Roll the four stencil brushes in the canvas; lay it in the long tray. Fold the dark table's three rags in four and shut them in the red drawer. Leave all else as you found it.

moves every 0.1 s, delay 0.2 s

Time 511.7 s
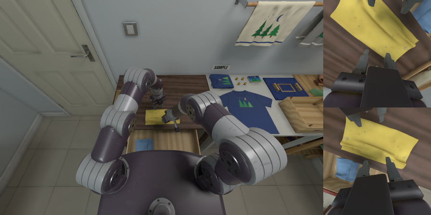C558 R511696351480593531585500553047e536581302 L495697375502600496415500447044e481586334 E500557

R492508501504516501500e487508501 L508508502503516500500
R491508501505517501500 L508508502503516500500
R492508500504517502500 L508509502503516501500
R493508500503515502500 L508509502503515501500
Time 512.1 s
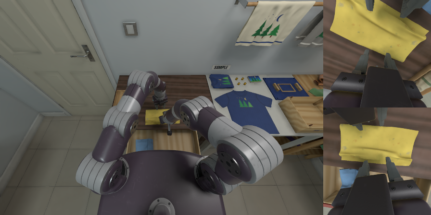C558 R507699351489591540596499529047e531585299 L499701376501600500404501471044e483589334 E500557

R495510500503511501500e486508507 L507510501502512501500
R496511501502508500500e488510507 L504511500502508500500e503507500
R498511501e493510505 L502511500e502510501
R499511500501502500500 L501511499
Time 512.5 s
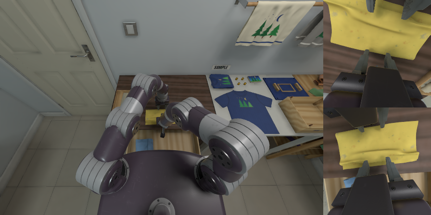C558 R505703352495589546599500511047e525589301 L502705377499600503401500490044e486594334 E500557

R500508500 L501509498500500500500
R500505500 L501505499
R500503499e499503504 L500503499
Re499500504
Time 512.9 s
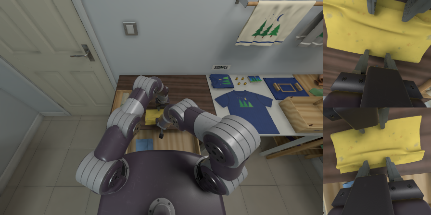C558 R505708352497588547600500507047e523593302 L503709377500600504400500493044e487597334 E500557

hold
hold
R500500499
R500501499 L500501499
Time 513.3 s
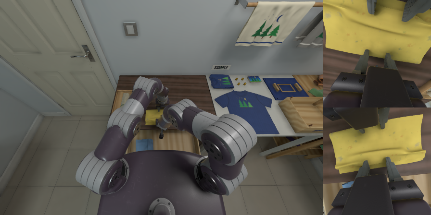C558 R505709352497588547600500507047e523594303 L503711377500600504400500493044e487599334 E500557

R500503498 L500503499
R500503498 L499503500
R500503499 L500502500
R500502500500500500497 L500502500
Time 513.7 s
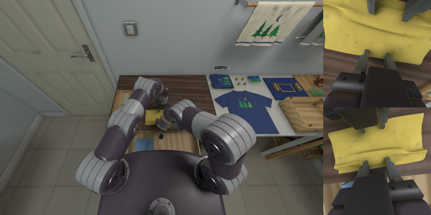C558 R505710352497588547600500507047e522595303 L503712377500600504400500493044e487600334 E500557

R500502500500500500508
hold
R500502499499500501492 L500502500500500500493
hold
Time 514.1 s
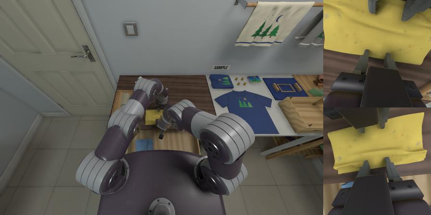C558 R505710353497588547600499507045e522595304 L503712378500600504400500493044e487601335 E500557

R500501499500500500503
hold
R500502499500499500492 L500502499501500500495
R501502499500499501490
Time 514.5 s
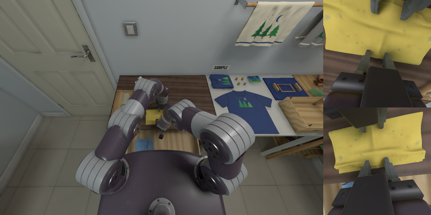C558 R504710353497588547600500507040e522595304 L503712378500600503400500493038e487601335 E500557

R501501499499500501494 L500502499
R500502499499500500504
hold
R500501499500500500500
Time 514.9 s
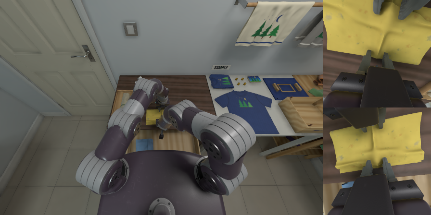C558 R505710353496588547600500507034e523595303 L503712378499600504400500493033e487601335 E500557

R501501499500500500490 L500502499500501500493
R501502499500500500490
R500502499500500500504
hold
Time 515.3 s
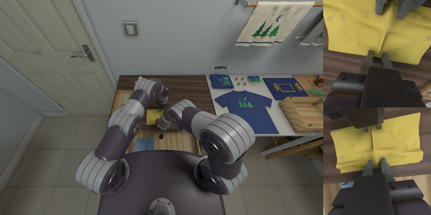C558 R505710353497588547600500507024e522595304 L503712378499600504400500493026e487601335 E500557

R500502499499500501492 L499502499500500500495
R501501499499500501490
R501502499500500500495 L500502499500500500493
hold
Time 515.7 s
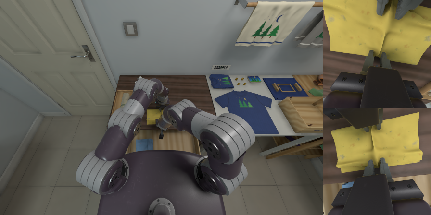C558 R504710353496588547600500507019e522595304 L503712378500600504400500494022e487601335 E500557

R500502498500500500494 L499502499500500500494
hold
R500502498499500500497 L500502499500500500497
hold
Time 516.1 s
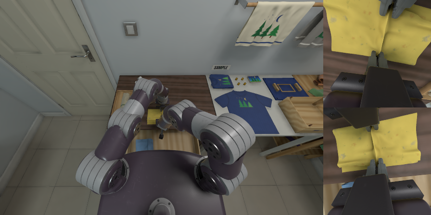C558 R505710353497588547600500507010e523595303 L503712378500600504400500494009e487601335 E500557

L499503499501500500495
hold
L500502499
hold
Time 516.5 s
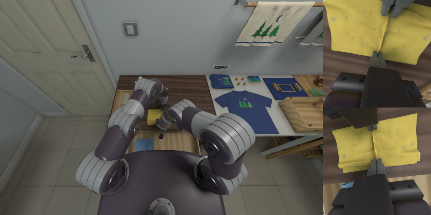C558 R505710353497588547600500507006e522595304 L503712378500600504400500494002e487601335 E500557

hold
hold
R500502499
hold
hold
hold
hold
hold
hold
hold
hold
R500501498
hold
R500502499
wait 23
L499503499
hold
L500502499
hold
hold
hold
hold
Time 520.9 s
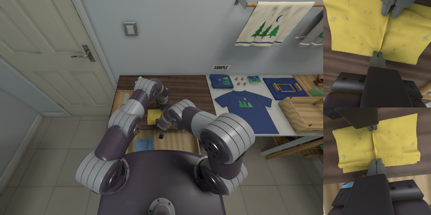C558 R504710353497588547600500507006e522595304 L503712378500600504400500493002e487601335 E500557

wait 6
R500501499500500500497
hold
hold
hold
hold
R501500498 L499501499
R501497498 L499498499
R500492499 L500494498
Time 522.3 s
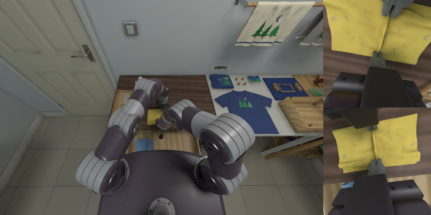C558 R504710353497588547600500507004e522595304 L503712378500600504400500494002e487601335 E500557

R500487499 L500488498
R500483498 L500482498
R500479497 L500479497
R500477497 L500478497
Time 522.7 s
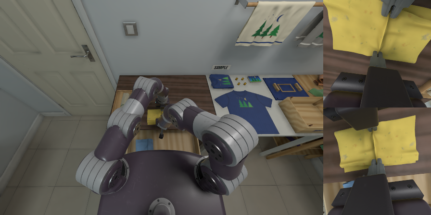C558 R505708352497588547600500507004e523592302 L503710377500600504400500493002e487598334 E500557

R500478497 L499478497499500500500
R500483498 L499482497
R500488498 L500487498
hold
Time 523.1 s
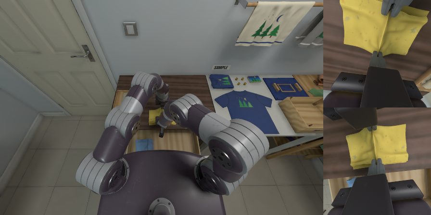C558 R505700351497588547600500507004e524584301 L503702377500600504400500494002e486590333 E500557

hold
hold
L500499499
R500498499 L500498499
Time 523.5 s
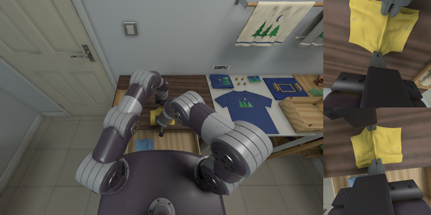C558 R505696351497588547600500507004e524581301 L503698377500600504400500493002e486587332 E500557

R500493498500499500500 L499494498500499500500
R500488497 L499488497
R501480496500498500500 L499480496500498500500
R501474496500498500500 L499473495500498500500
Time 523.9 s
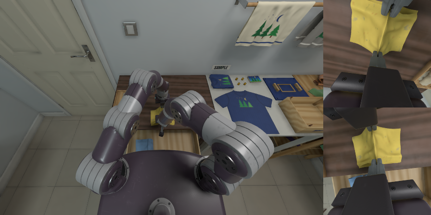C558 R505694351496588547600500508004e524580300 L503696376500600504400500493002e486587332 E500557

R502471495500497500500 L499470494500497500500
R502472494500496500500 L498472493500495500500
R503478493500493500500 L497478491500493500500
R504486493500491500500 L496485489500491500500
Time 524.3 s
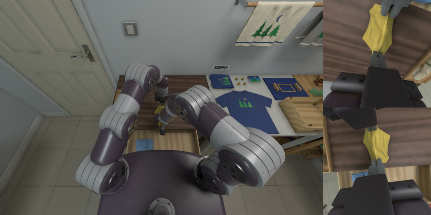C558 R505684349494588547599500511004e526571298 L502686374500600504401500489002e485578329 E500557

R506493492500489499500 L496491488499489500500
R506496492500488499500 L496495488499487500500
R506497491500487500500 L495497487500487500500
R505497492500487500500e516503487 L495498486500487500500
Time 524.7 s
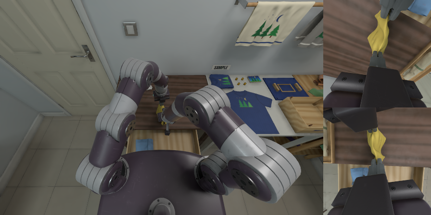C558 R507678346488588545597500525004e532566293 L501680370500600504403500475002e484571326 E500557

R505498492500488500500e512501492 L495498487500489500500
R505499493500490499500e508498498 L495498489499490501500
R505498494500490499500e505497500 L496498490499490500500
R506498493500489499500e503491508 L496498489500489500500e500497499
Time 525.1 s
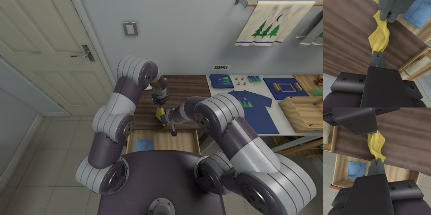C558 R509677344480588543591500542004e538566288 L499679365499600504409501459002e483567323 E500557

R506498492500487500500 L495498487500487500500
R505499490500487500500 L495498486500487500500
R504498491500487500500 L495498486500487500500
R505498491500487500500 L495498486500487500500
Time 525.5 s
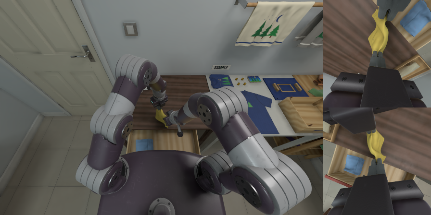C558 R512677341473588539583500556003e539563291 L497679361498600503418500443002e483565322 E500557

R505499491500486500500 L495498486500487500500
R504500491500486500500 L496499485499487500500
R503501492500487500500 L497501484499487500500
R503503493500487500500 L497502483500487500500
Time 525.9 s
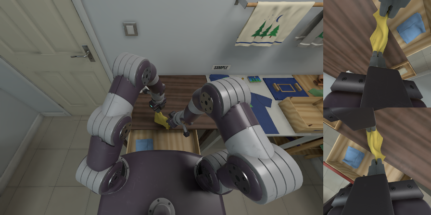C558 R514677338466588533570500571003e541560296 L495679355497600503430500429002e483562320 E500557

R503504493500487500500 L497503483500487500500
R503504493500487500500 L498504483500487500500
R503504493500487500500 L498504483499487500500
R503504493500487500500 L498504482499487500500
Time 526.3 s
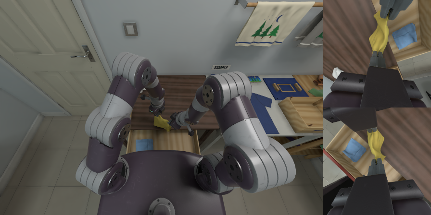C558 R515678335460588526556501583003e543560300 L495680348497600502444500417002e483560318 E500557

R503504493500487500500 L498504482500487500500
R503504493501487500500 L498504482500487500500
R503504493501486500500 L498504482500487500500
R503504493500486499500 L498504483500487500500
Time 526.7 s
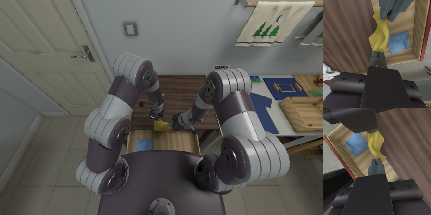C558 R517680332456588518539501592003e545561305 L494682341496600502461500408002e484560316 E500557

R503504493500487499500 L498504483500487500500
R503504493500488500500 L498504483499487499500
R502506494500488500500 L498506483499487499500
R502510495500488500500 L498510485500489500500
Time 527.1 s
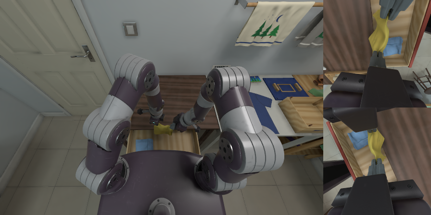C558 R518682329454588509520500598003e547563309 L494684334496600501479500402002e486560315 E500557

R502516496500490500500 L499516488500491500500
R501523498500493500500 L499523492500492500500
R500528500500494500500 L500527495500494500500
R500529501501495500500 L500529497500495500500
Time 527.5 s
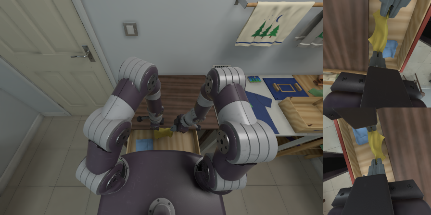C558 R519686328453588502506501600003e548567314 L493688330496600500493500400002e488563315 E500557

R500526500501496499500 L500526498500496500500
R500520500 L499520497501497499500
R500513500500498500500 L499513498501498499500
R500505500
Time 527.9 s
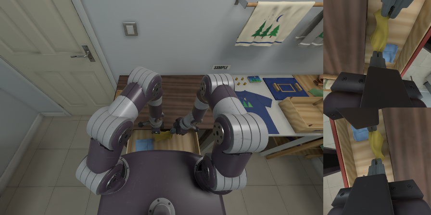C558 R519698328452588499498501600003e548578319 L493700328496600499501499400002e490574318 E500557

R500501499 L500501499
hold
hold
hold
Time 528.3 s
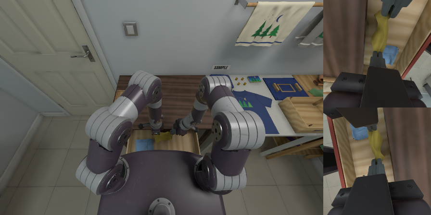C558 R519702328452588498497501600003e548582321 L493704328496600499503500400002e490577318 E500557

L499499499
hold
hold
hold
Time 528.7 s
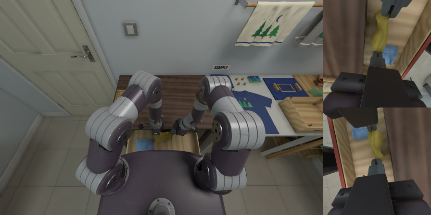C558 R519702328452588498497501600003e548582321 L493704328496600499503500400002e490577318 E500557

hold
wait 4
R500502502 L500503502
R500506505 L500506504
R499511507 L499512507
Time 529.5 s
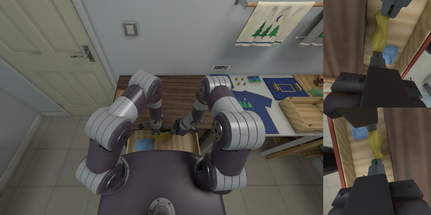C558 R519702328452588498497501600003e548582321 L493704328496600499503500400002e490577318 E500557

R499516507 L500516508
R500518505 L500518505500500500500
R500519500 L500518500
R500518492499500499500 L500518493499500500500
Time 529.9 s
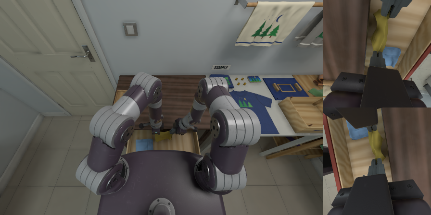C558 R519707331452588497496501600003e548587324 L493709330496600499503499400002e490582321 E500557

R500517485497500499500 L500517485497500500500
R500516481496500500500 L500516480496500500500
R499516479495500500500 L499516478495500500500
R499516477494500500500 L499516477494500500500
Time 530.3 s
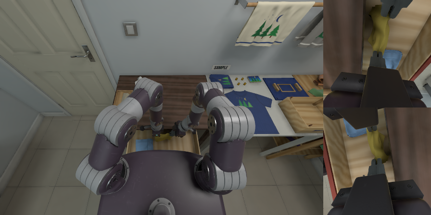C558 R519715329453588495496503600003e547594325 L493717328496600497503497400002e492590323 E500557

R500516477494500500500 L499517476493500499500
R500516477493500500500 L499518476493500499500
R500517477492500500500 L499518476492499499500
R499517479492500500500 L500517478492499500500
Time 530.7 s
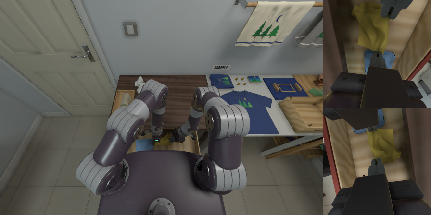C558 R519721321453588489497510599003e547602326 L494723321496599490503490401002e497596327 E500557

R499517480492500500500 L500517479491500500500
R500515482493500499500 L500515482492500500500
R500514483493500499500 L499514483492500500500
R500512486494500500500 L499511486493500500500
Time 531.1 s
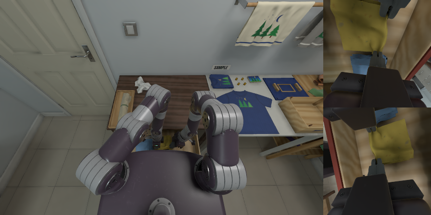C558 R519729311453585478497523597003e547610328 L494731310497597478503478403002e499606329 E500557

R499510488495500500500 L499509488494500500500
R500507491496500500500 L499507490495500500500
R500504493497500500500 L499505493497500500500
R500502497 L499502496
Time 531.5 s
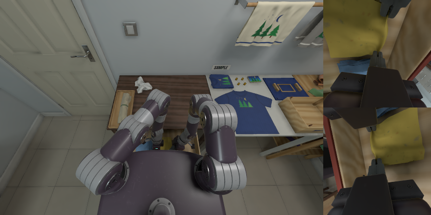C558 R520735305453583471497532595003e546617330 L494736304497595468503468405002e499612329 E500557

hold
hold
hold
R499496501 L500497501
